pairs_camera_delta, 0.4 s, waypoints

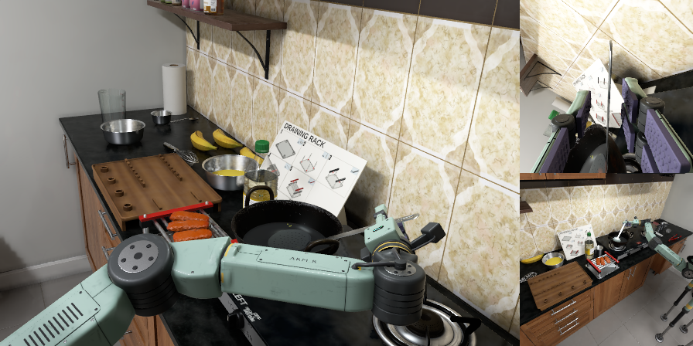R 231 88 901, 18 -29 94, 53 83 16, 30. Base. Camera 699, 4 -92 -39

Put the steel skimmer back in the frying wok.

position x=-5 y=+7 z=-25
